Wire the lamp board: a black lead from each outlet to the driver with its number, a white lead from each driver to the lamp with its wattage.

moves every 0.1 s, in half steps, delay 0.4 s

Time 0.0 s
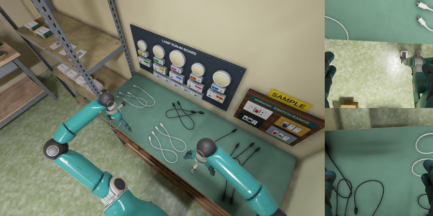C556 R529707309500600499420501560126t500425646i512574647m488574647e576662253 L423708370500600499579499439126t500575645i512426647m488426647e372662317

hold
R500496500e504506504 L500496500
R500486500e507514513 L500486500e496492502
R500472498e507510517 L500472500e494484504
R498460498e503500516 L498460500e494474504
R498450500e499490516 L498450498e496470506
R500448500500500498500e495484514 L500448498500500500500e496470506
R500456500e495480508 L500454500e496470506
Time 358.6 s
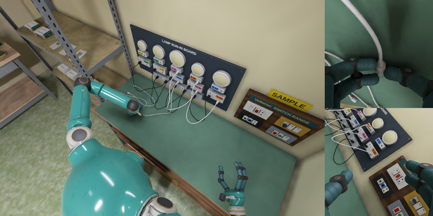C556 R559690302501492600554416493079t500452646i512547647m488548647e537630210 L430753418484591539427516433003t500513629i512490629m488496628e376663409

hold
Lm500499501
Lt500494496i500507496m500501499
Lt500493495i500509496m500502499
L500498500t500492495
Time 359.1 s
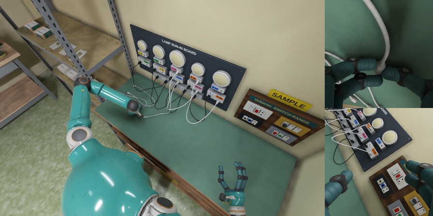C556 R559690302501492600554416493079t500452646i512547647m488548647e537630210 L430753418484591539427516433001t500512629i512490630m488498628e376663409

L500490500t500496497i500506498m500499501
L500478498i500506497
L498464494498504498500
L499452490498506496500t500494497i500508497m500501500
L505434482498510494500
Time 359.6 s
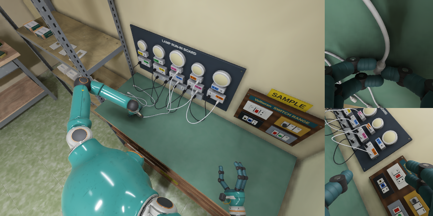C556 R559690302501492600554416493079t500452646i512547647m488548647e537630210 L430752418484591539427516433000t500511629i512490630m488499627e376663409

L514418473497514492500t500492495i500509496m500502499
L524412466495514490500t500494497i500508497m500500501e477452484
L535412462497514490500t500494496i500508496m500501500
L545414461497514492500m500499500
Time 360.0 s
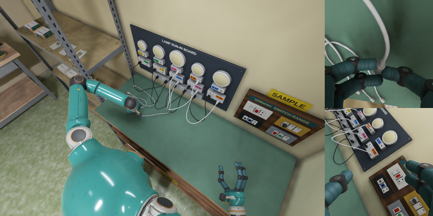C556 R559690302501492600554416493079t500452646i512547647m488548647e537630210 L431742416488591539425517437000t500512630i512490631m488499628e370657407

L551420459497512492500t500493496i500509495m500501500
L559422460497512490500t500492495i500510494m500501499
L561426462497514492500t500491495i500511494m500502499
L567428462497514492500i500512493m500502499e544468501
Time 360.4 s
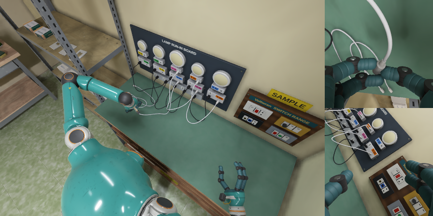C556 R559690302501492600554416493079t500452646i512547647m488548647e537630210 L438722408499593537419521445000t500511629i512490631m488500628e368648405

L571430463497512490500e550468499
L573434463497512490500e554470498
L575438463497514490500e554474498
L579440465497514490500e561474494
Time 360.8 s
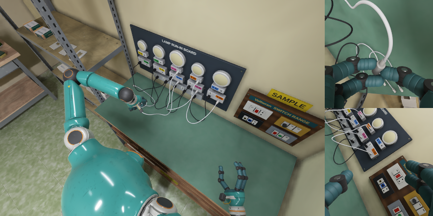C556 R559690302501492600554416493079t500452646i512547647m488548647e537630210 L452705399509594534416526453000t500510629i512490631m488500627e376641405

L580444467499514490500
L584450468499514488500
L586450468499514488500
L588454470499514488500
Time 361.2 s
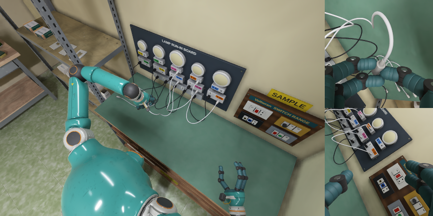C556 R559689302501492600554416493079t500452646i512547647m488548647e537630210 L469691391520593530414531460000t500510629i512490631m488501627e389635404

L590458470499514486500i500513493m500501501e561486484
L594462474499514484500e557490484
L594466476499516484500t500491494i500513492m500501500e557496484
L596472478499516484500e557502484
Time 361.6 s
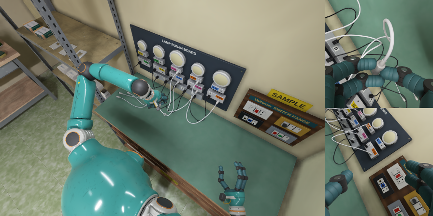C556 R559690302501492600554416493079t500452646i512547647m488548647e537630210 L488680383530591527413538469000t500510629i512490631m488501627e403632402

L600476481499516482500
L601486485497516480500t500490494i500514492
L601494489497516480500t500489493i500515491m500502499
L603502495498518478500t500488492i500516490m500503499
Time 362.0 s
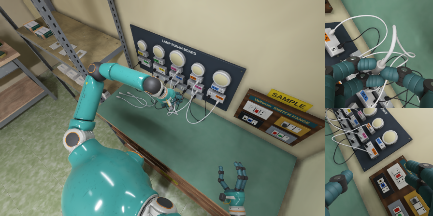C556 R559689302501492600554416493079t500452646i512547647m488548647e537630210 L509673378543588521415547479000t500510629i512490631m488501628e417630398

L600512499498518476500e545536491
L598528509498518474500m500504497e538548497
L593540518496520472500e534562502
L582556530494520472500
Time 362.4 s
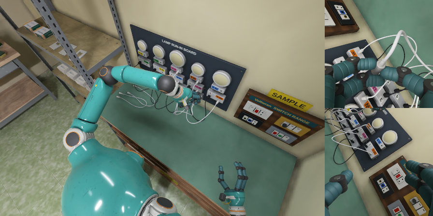C556 R559690302501492600554416493079t500452646i512547647m488548647e537630210 L532671374558581513420559488000t500510629i512490631m488501628e430636395

L570560539494518472500
L551556542496516476500
L534540536495512480500
L516520523497506488500t500490493i500515490m500503497
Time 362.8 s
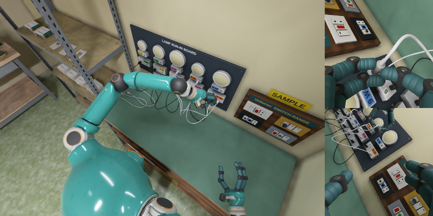C556 R559690302501492600554416493079t500452646i512547647m488548647e537630210 L553678377574568501432574496000t500510629i512490631m488502628e438649394

Lt500492495i500513492m500501499
Lt500494496i500512492m500500499
Lt500493496i500513492
Lt500492496m500501499
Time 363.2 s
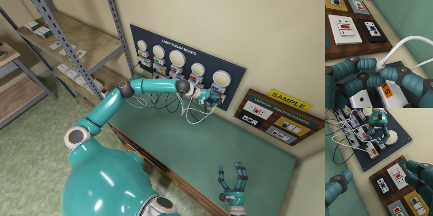C556 R559690302501492600554416493079t500452646i512547647m488548647e537630210 L562687384582557491443582499000t500510629i512490631m488502628e439662395

hold
hold
L501496512502498498500
L502490530504494496500
L505488540504494496500
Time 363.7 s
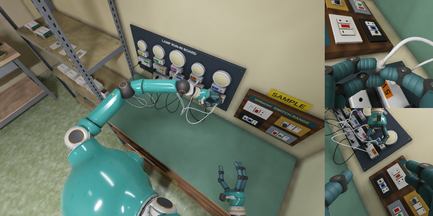C556 R559690302501492600554416493079t500452646i512547647m488548647e537630210 L562687384582556492443582499000t500510629i512490631m488501628e439662396

L507488541504494496500
L510494535504496498500
L510496529504496498500
L511496521
L509496515
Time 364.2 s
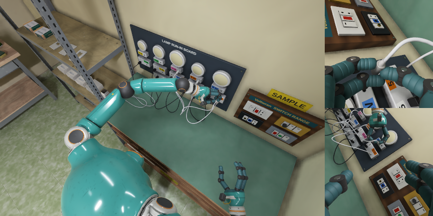C556 R559690302501492600554416493079t500452646i512547647m488548647e537630210 L563685391584555496445584499000t500510629i512490631m488501628e439662396

L505500508
hold
hold
Li500514491
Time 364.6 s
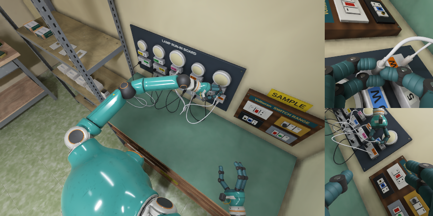C556 R559690302501492600554416493079t500452646i512547647m488548647e537630210 L565684397584554499446584500000t500510629i512490631m488501628e441662394

L502498502
L504498504
L504498506
L504500506
L506500506
